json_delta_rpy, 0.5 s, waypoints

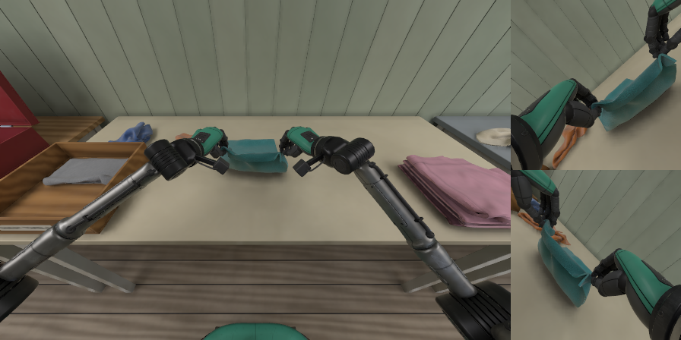R 581 -92 144, 45 23 -86, 76 41 51, 0, tips 14 48 121, 18 58 126, 4 49 121, -13 51 122, -28 52 109. L 582 102 145, 49 -15 -86, -82 26 -51, 0, tips 17 -48 120, 16 -63 126, 4 -54 125, -13 -51 122, -28 -53 109. Base. Head 0 35. Camera 154 0 474, 72 0 -69, 0 -100 0

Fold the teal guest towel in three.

{"right": {"position": {"x": -50.6, "y": -0.5, "z": -49.9}, "rotation": {"roll": -1.1, "pitch": 2.6, "yaw": 0.1}, "thumb": {"thumb_x": 5.6, "thumb_y": 27.4, "thumb_z": -17.0}, "index": {"index_x": 1.2, "index_y": -22.9, "index_z": -10.0}, "middle": {"middle_x": 0.7, "middle_y": -2.1, "middle_z": -1.2}, "ring": {"ring_x": 0.0, "ring_y": 0.8, "ring_z": -0.1}, "little": {"little_x": 0.2, "little_y": 0.9, "little_z": 0.0}}, "left": {"position": {"x": -50.8, "y": -0.8, "z": -50.8}, "rotation": {"roll": 0.9, "pitch": 2.8, "yaw": 0.0}, "thumb": {"thumb_x": 2.6, "thumb_y": -23.7, "thumb_z": -14.2}, "index": {"index_x": 3.5, "index_y": 25.4, "index_z": -9.8}, "middle": {"middle_x": -0.1, "middle_y": 7.8, "middle_z": -4.7}, "ring": {"ring_x": 0.0, "ring_y": -1.3, "ring_z": 0.0}, "little": {"little_x": 0.1, "little_y": -1.4, "little_z": 0.0}}, "base": {"forward": 0.0, "left": -0.5, "turn_left": 0.0}}
